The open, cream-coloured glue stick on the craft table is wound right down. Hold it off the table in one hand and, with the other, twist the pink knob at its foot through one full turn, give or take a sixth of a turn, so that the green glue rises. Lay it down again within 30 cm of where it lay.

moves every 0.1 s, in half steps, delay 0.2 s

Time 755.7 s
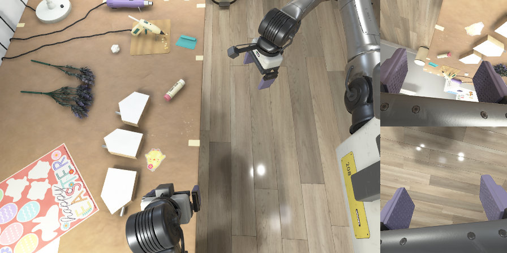C565 R536674379484598493466501594094e603639437 L477658283509588547401513494094e508656199

hold
L500502500
R500498500 L500506500
Re502498497 L500512500e500512500
Re503500495 L500518500e500518500
Re503502495 L500522500e500524500
Re503500495 L500524500e500526500
Re505502493 L500532500e500534500
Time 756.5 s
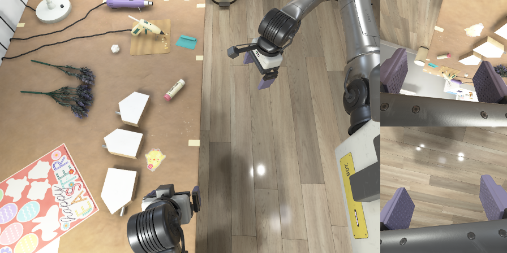C565 R536674379484598493466501594094e603639436 L477661283509588547401513494094e508658199

Re506506492 L500538500e500538500
Re507508490 L500540500e500540500
R500498500e507510490 L500540500e500542500
Re507510490 L500542500e500544500
Re507510490 L500544500e500544500
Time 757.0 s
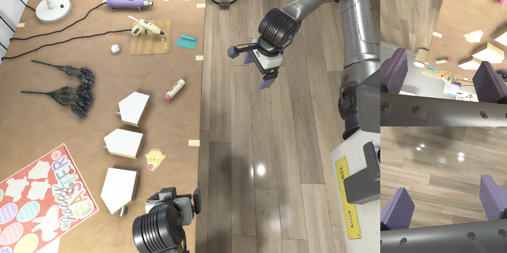C565 R536674379484598493466501594094e605640434 L477670284509588547401513494094e508667199

Re505512489 L500546500e500544500
Re505514489 L500544500e500544500
Re505514489 L500542500e500542500
Re505514489 L500540500e500540500
Re505514489 L500536500e500538500
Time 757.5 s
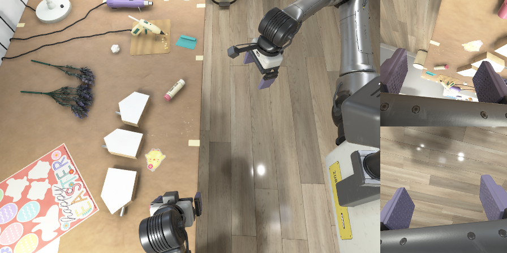C565 R536674379484598493466501594094e606643432 L477681283509588547401513494094e508678199

R500502500e505514489 L500532500e500534500
Re504512491 L500528500e500530500
Re503510492 L500524500e500524500
L500518500e500518500
R500502500 L500514500e500514500
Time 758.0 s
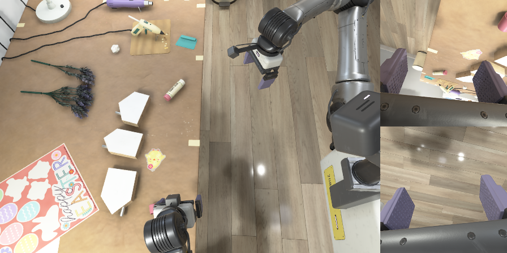C565 R536674379484598493466501594094e608646429 L477691283509588547401513494094e508688199

L500508500
hold
hold
hold
R490502503499498502500 L498500503503504502500
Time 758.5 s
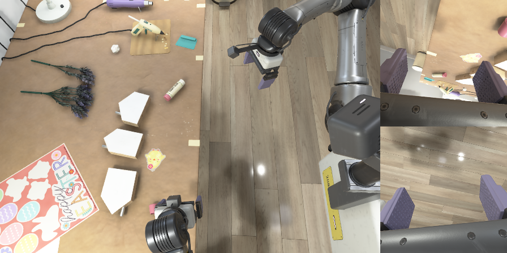C565 R536674379484598493466501594094e608647428 L477693283509588547401513494094e508691199

R477502508498496503470 L494498508509508504460
R456502517495492504500 L487494515516514509460
R438504525494486505500 L482490522521520512460
R419506531493484507500 L477488528524524515460
R410508534494484508500 L477488533526524516500
R404510535494486508500 L475488531526522519500
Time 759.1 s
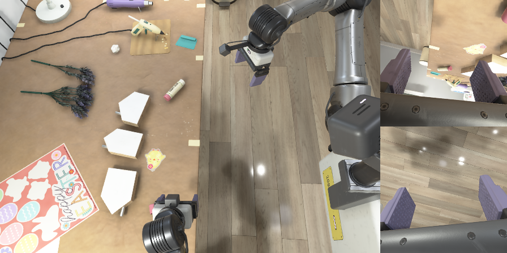C565 R527675382482598489460503592087e604647428 L475692286509584554400507505080e508693200

R404512535493486510500 L475486531528522520500
R404516535493484510500 L475486531528522520500
R404518535495484511500 L475486531526520521500
R403520532495484511500 L475488531526518521500
R405524530495486511500 L475486531528518523500
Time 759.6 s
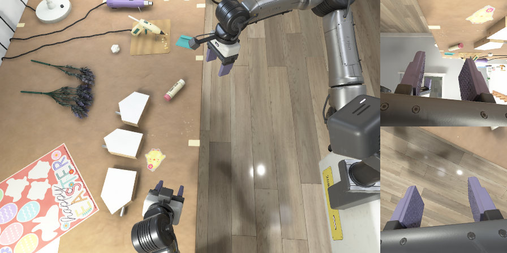C565 R503677391478595480448506585064e590644425 L468689294510570571404488525049e506698206

R406530528493486510500 L475486531527516524500
R408534525492484511500 L473486530527516524500
R409542524493484513500 L473486530526514526500
R413548519493486513500 L475486531526514526500
R422560513495486511500e433542487 L476486530527512527500
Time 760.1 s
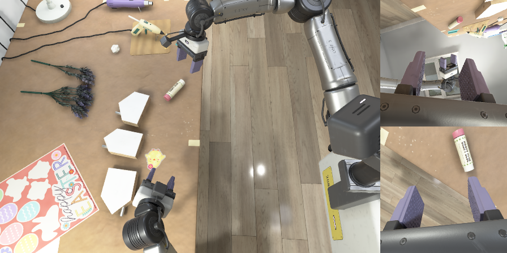C565 R478684399473592471436506576064e572645421 L462685303509553584414461534049e505703213

R432566505496486512500 L476486527527510527500
R452566498496486512500 L478488524525508527500
R469556492493488513500 L485490521523508526500
R483540493496492509500 L490494515519506518500
R491526496498494506500 L494496508512504511500
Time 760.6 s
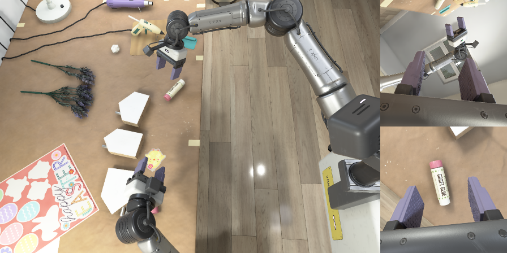C565 R460699401469588463426502567064e556655417 L455681310508534594431434530049e505707221

R497512498 L496498502505502506500
R498504499
hold
L502500501
hold
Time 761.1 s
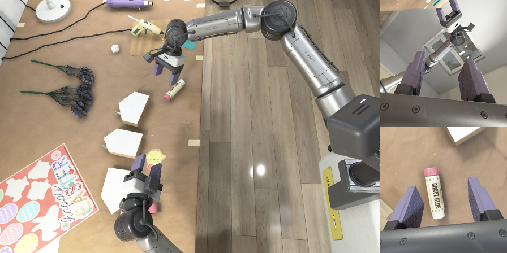C565 R457706400467585460423500563064e554659418 L453680312509526596439425526049e506709224

hold
R507506497501500498500 L500500500501500506500
R512516497502500497500 L500500500502502514500
R521528495506500495500 L500500500501506526500
R525538493510500493500 L500500500503510534500
R523544495509500491500 L500500500504512540500
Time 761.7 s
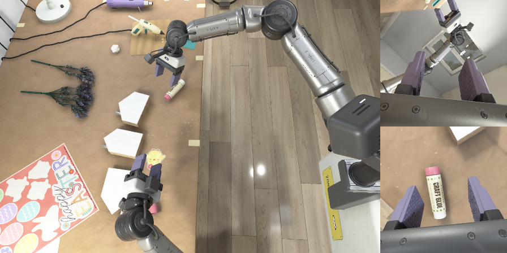C565 R458707400467586460423500563064e555659418 L454680312508526596443422525049e506709224

R521544498509500491488 L500502500504510540500
R517542500506502495500 L500500500504510540500
R512536501505500496500 L500498500504510540500
R506530502 L500500500504510540500
R503522502501500498476 L500500500502510538500
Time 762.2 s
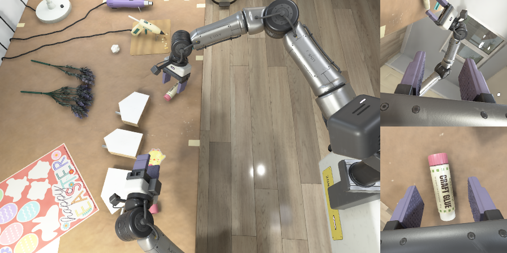C565 R464718399473590467423500564064e556659419 L454680312508526596474407527049e506710225

R502516501 L500500500502508528500
R502510501 L500500500502506518500
L500500500500502510500
R500502500 L500500500
L500500500500500500500
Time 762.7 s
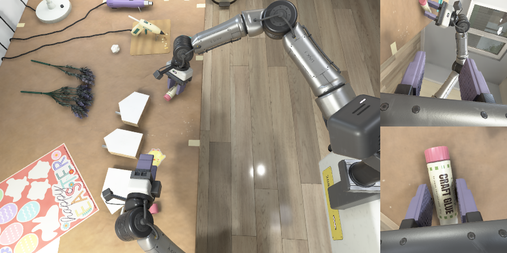C565 R465723399474591468423500564036e556660420 L454680312508526596504403525049e506710225

R500500500500500500488
hold
hold
hold
hold
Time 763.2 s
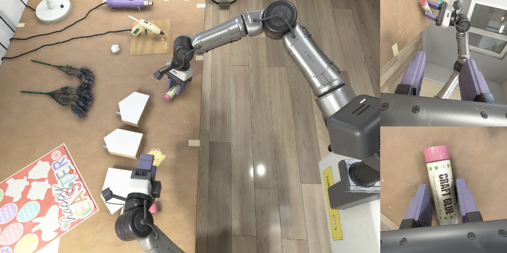C565 R465723399474591468423500564036e556660420 L454680312508526596505403525049e506710225

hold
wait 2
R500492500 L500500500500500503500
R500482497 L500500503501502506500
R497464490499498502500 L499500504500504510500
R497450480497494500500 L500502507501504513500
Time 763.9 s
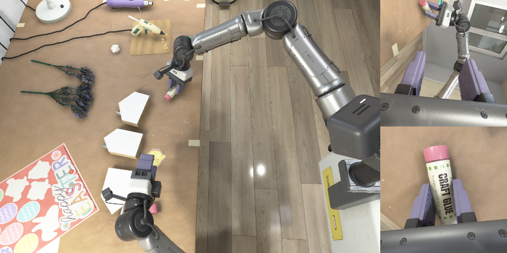C565 R465723399474591468423500564027e556660420 L454680312508526596506403525049e506710225

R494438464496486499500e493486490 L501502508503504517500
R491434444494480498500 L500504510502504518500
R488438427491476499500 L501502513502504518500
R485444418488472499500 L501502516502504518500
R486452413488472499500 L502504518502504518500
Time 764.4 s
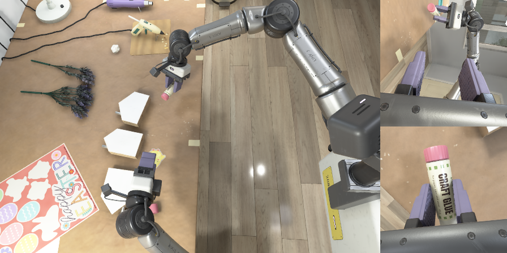C565 R464710392477590463418502557027e555656417 L454681314508526596519405524049e506711227

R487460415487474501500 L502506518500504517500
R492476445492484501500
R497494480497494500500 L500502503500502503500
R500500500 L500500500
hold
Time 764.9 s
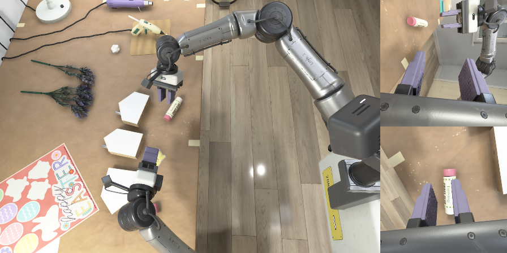C565 R461698372487586451407507537024e547653410 L454682318508526596533408522049e506711230

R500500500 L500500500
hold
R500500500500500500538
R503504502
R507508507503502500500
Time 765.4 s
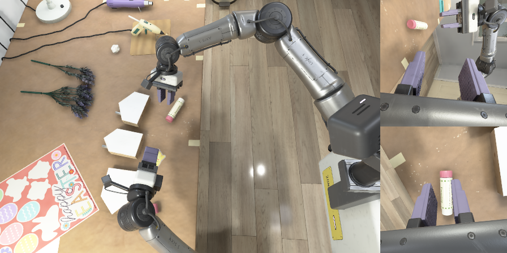C565 R461698372487586451407507537024e547653410 L454682318508526596533408522049e506711230

R512518511504506501500
R515526513507508500500
R517538514507508500500
R515542513507506500500
R511546508509506501500
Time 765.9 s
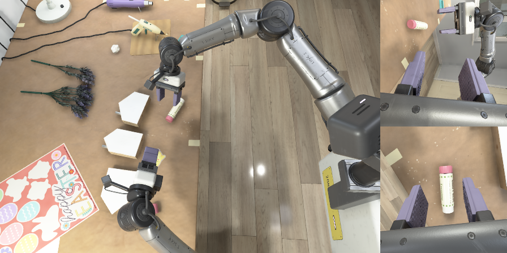C565 R463702374485588454409505540056e549653412 L454682318508526596533408522049e506711230

R507546507509508501500
R505546506506508502500
R504544505504508501500
R503540502504506501500
R500534503504502501490
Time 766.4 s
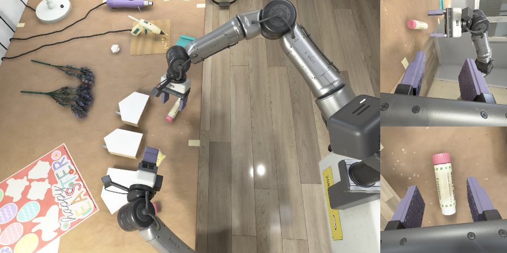C565 R466714376481590461411501546062e552654414 L454682318508526596533408522049e506711230

R500528500
R500522500500500500474
R500514500
R500508500
R500502500
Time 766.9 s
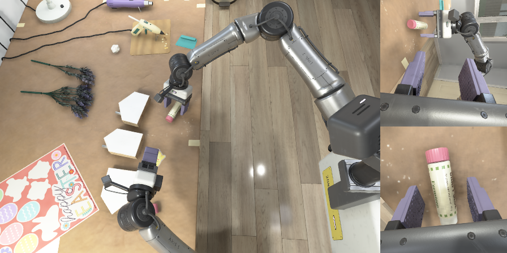C565 R466722376480591464413500548058e550656414 L454682318508526596533408522049e506711230

hold
R499500502500500500488
hold
R500500500
hold
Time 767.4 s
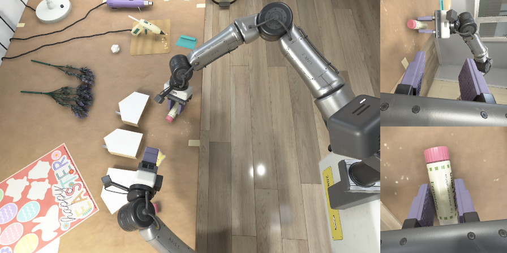C565 R466723377480591464413500549028e550656414 L454682318508526596533408522049e506711230

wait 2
R500492500 L500500500500500503500
R500480497 L500500503
R497462493498498499500 L501502506501502506500
R495446487496494499500 L500502507501502508500
R491430471493486500500 L500502507500502510500
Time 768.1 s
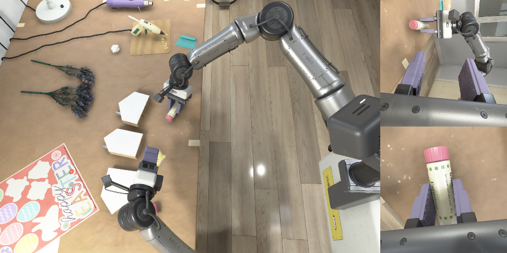C565 R466720376480591464413500548027e551656414 L454682318508526596535409521049e506711230

R487420453488480499500 L500502510500504510500
R482422436486474500500 L501502513500504510500
R478430425483470500500e460500466 L501502516502502511500
R475438418481470499500e455506460 L501504516502502511500
R477448419480472500500 L503506517500504510500
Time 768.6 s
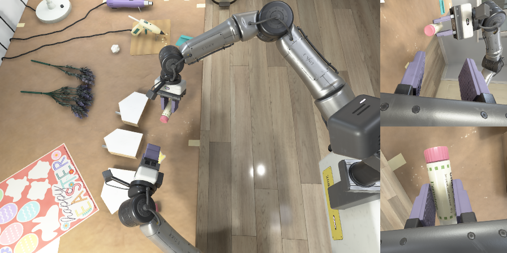C565 R463702365487587453406504533027e548651410 L454682321509526596543412520049e506711232

R478458428482474502500 L501504516500504510500
R481468440483478503500 L502502514500502510500
R487480459487486501500 L500502510501500508500
R493488475492492501500 L501502506501500506500
R497494490497496500500
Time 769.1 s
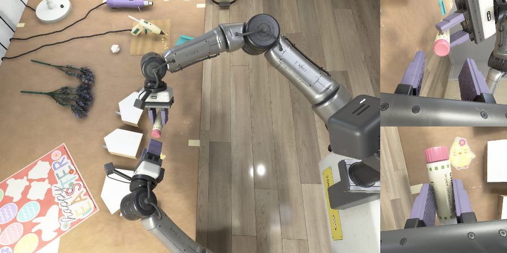C565 R457690347500579438401507510027e536653399 L455683325509526596552416518049e506711235

R500498497 L500500503
R500502500500500500500
hold
hold
L501500506
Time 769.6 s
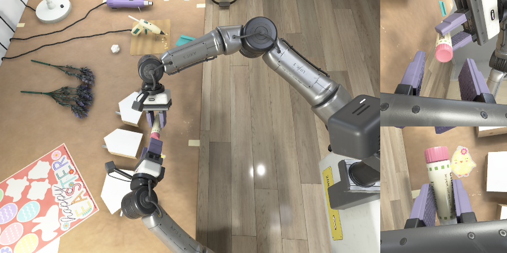C565 R456690345501577436400507507027e534654397 L455684326508526596553417518049e506711235

L501502516498500499500
L503504527500500497500
L503506534
L502508531500500497500
L503506527500500497485
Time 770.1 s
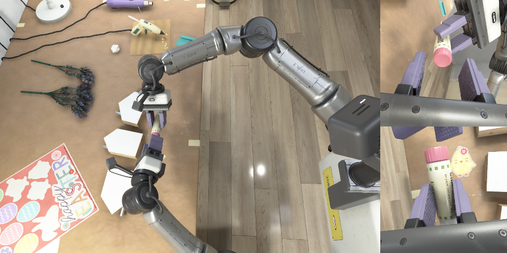C565 R457690345501577436400507507027e535654397 L455684330508526596552417518049e506710237

L502504518
L500504510
hold
hold
L500500500500500500482
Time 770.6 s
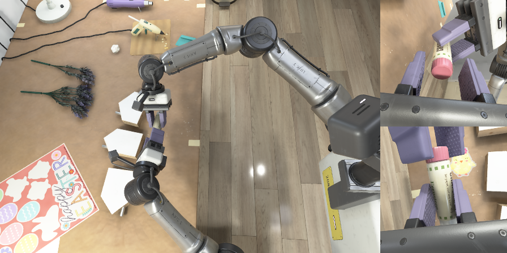C565 R457690345501577436400507507027e535654397 L456686335509526596551416518046e507709242

hold
hold
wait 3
L500498500500498490500
R498500499500500503500 L500498500497494476500
L500498500497488453500
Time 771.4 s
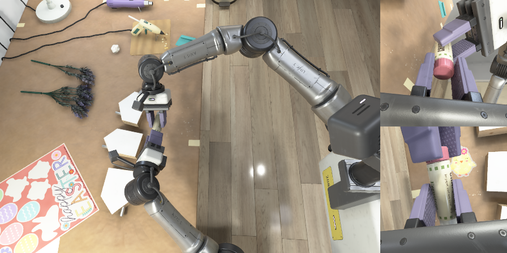C565 R457689345501577436400507507027e535654397 L455686335509526596551416518027e507710242

R500500500501502506500 L502500501496482433500
R500500500501502508500 L502500501495478415500
R500500500501502508500 L502498501493476404500
R498500499501502508500 L502498501492474398500
R498502499501502508500 L500498500491474395500
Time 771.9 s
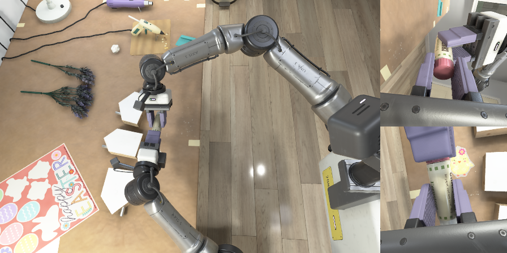C565 R457689345497577437400503508027e536653398 L455686335508526596505403526027e507709241

R498502499500502510500 L500498500491474395500
R500502500501502508500 L502498501493472397500e500502500
R500502500501502508500 L502498501492472398500
R498502499501502508500 L502498501493472397500
R498502499501502508500 L500498500493474397500
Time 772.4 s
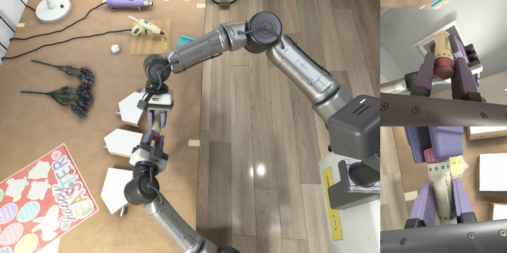C565 R456689345490577437401495510027e538652401 L455686335509526596421443523027e506708240

R498502499501502508500 L500498500493474397500
R500502500501502508500 L500498500491474395500
R500502500501502508500 L502498501491474395500
R500502500501500508500 L500500500491474395500
R501502498501500508500 L500500500491474395500
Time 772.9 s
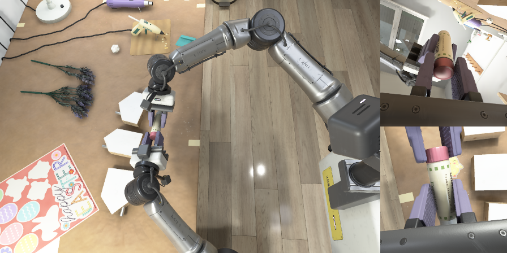C565 R456689345482576438402488513027e540652403 L455686335508526596405531500027e506706238

R501500498501500508500 L500498500491474395500
R501500498501500508500 L500498500491474395500
R500500500500498510500 L500498500492474398500
R500502500500500510500 L500500500492472398500
R501500498501500508500 L500500500493472397500
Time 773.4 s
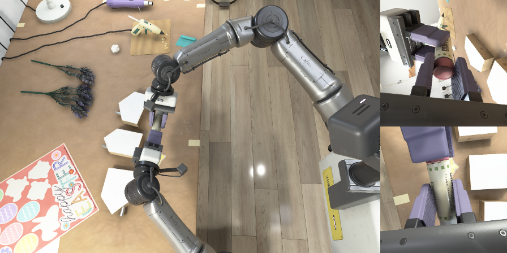C565 R456689345475576439403480515027e543651405 L456686335509526596471593477027e505703236

R501500498501502508500 L500500500491472395500e498496499
R500500500500500510500 L498498499491474395500
R500500500500500510500 L499500502491474395500
R500500500501500508500 L499500502492472398500
R500498500501502508500 L500500500492472398500
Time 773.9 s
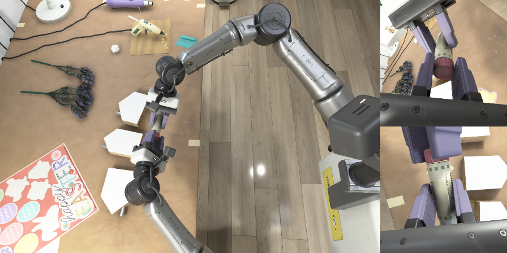C565 R456689345468574440405472516027e545651407 L456686335509526596562574474027e505701235

R500500500501502508500 L500500500490474397500
R500498500501502508500 L500500500490474397500
R500500500500500507500 L500500500490476407500
R500498500500500507500 L503500500494480419500
R500500500501498506500 L503500500495486442500
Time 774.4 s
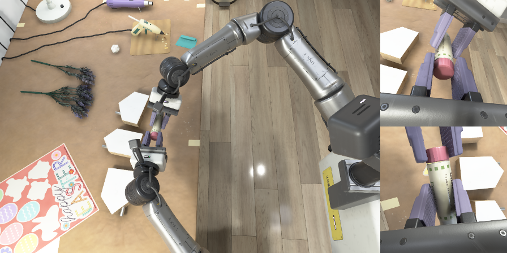C565 R456689345461571442408465518027e547650408 L455686335508526596599492494027e504697232

L502500501497494463500
L500500500498498482500
hold
hold
R498500499
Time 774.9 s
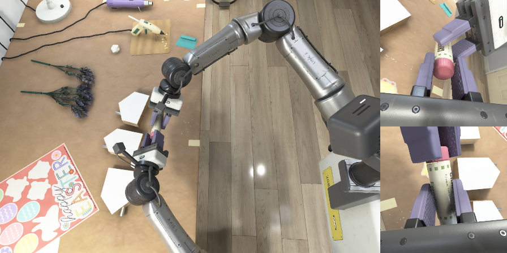C565 R456689345459570442409462518027e548650409 L455686335508526596585448507027e504695231

L503500500500502500515
L502500501
L502500501
hold
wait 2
R500500500500502500500 L500500497
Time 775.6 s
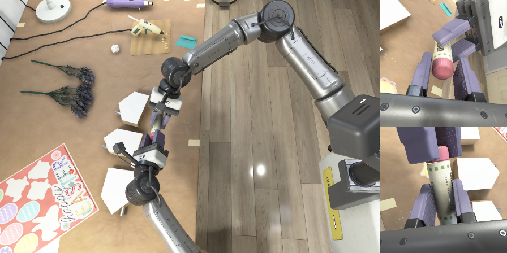C565 R456689345459570442409462517027e547650409 L456686335508526596585448507038e504695231

L499496484
R500500503 L496492468
R502502511500502497500 L494484444
R505506523500504493500 L494480427500500500540
R508514547503510485500e512508514 L493480424500500500540
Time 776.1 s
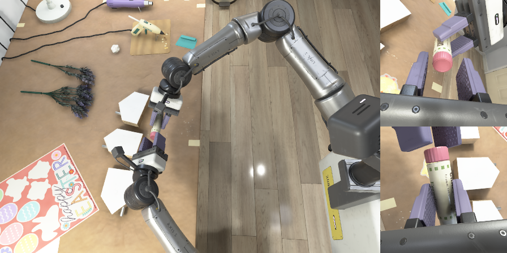C565 R456689345459570442409462518027e547650409 L455685330509526596585448506042e504695228

R513520571505514479500 L493482434500500500540
R515528592506516477500 L497486453500500500540
R517532603505516476500 L500492473500502500540
R518540606506516475500 L498498489500502500540
R517542603507518476500 L498500496500500500537
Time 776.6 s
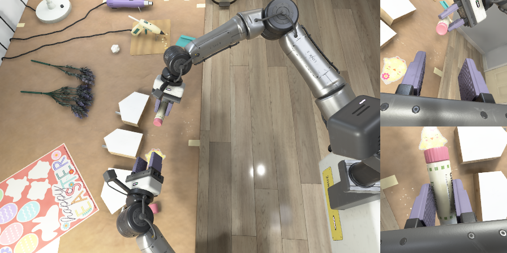C565 R459694362464578448407475527027e551652413 L454680314508526596585448507053e504694215

R517546600509518477500
R516550595509518477500
R515554582508518479500 L500500500
R512556570508518481500
R509556553506514485500
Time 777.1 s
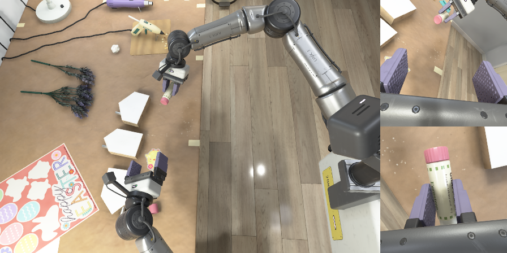C565 R463706388475587458409493541027e555655417 L454680313509526596585448506094e505694214

R508554537505508489500
R504546522e497524508
R501538513501502498500
R501526506
R500516503500500500518
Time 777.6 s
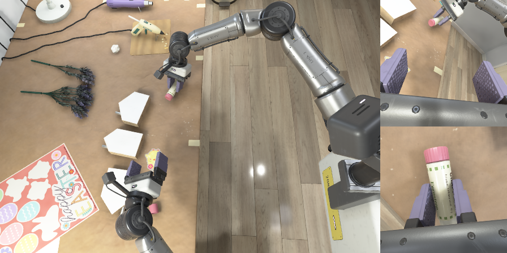C565 R465720399480591464412500548027e554660418 L454680313509526596585448506094e505694214

hold
hold
hold
hold
hold
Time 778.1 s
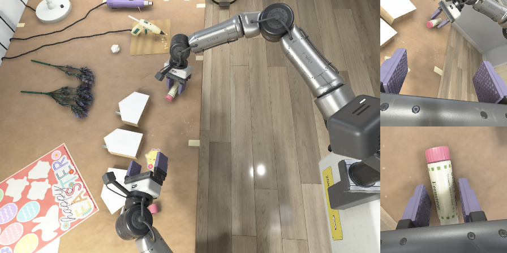C565 R465723399480591464413500549045e554662419 L454680313509526596585448506094e505694214

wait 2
R500492500499500502500
R502480501496500502540
R500460503495500504540
R500446503492500504540
R498436499492500504540
R496434495492500504540
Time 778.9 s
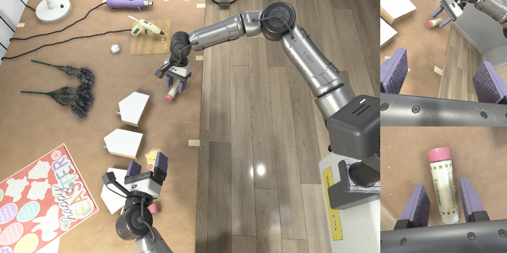C565 R465719399479590462413500549045e555661419 L454680313509526596585448506094e505694214

R494438488492500504500
R494448488492500504500
R495464489492500504500
R497478493
hold
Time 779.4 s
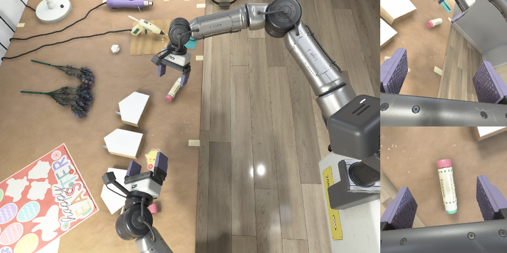C565 R464703398476586456413500549090e557657419 L454680313509526596585448506094e505694214

R498496499
hold
hold
hold
hold
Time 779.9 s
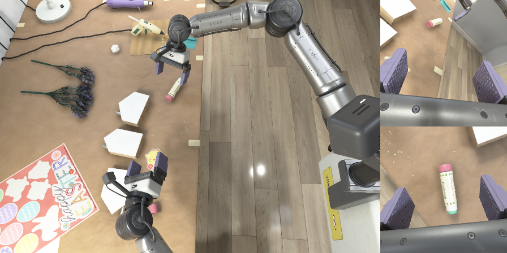C565 R464700397475585454413500549094e557656419 L454680313509526596585448506094e505694214

hold
hold
hold
hold
hold
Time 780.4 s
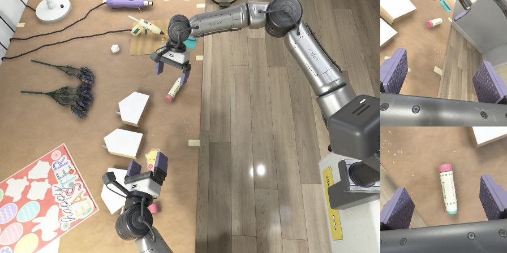C565 R464700397475585454413500549094e557656419 L454680313509526596585448506094e505694214

hold
hold
hold
hold
hold
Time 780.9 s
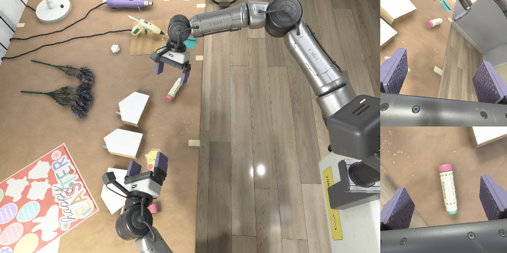C565 R464700397475585454413500549094e557656419 L454680313509526596585448506094e505694214

done
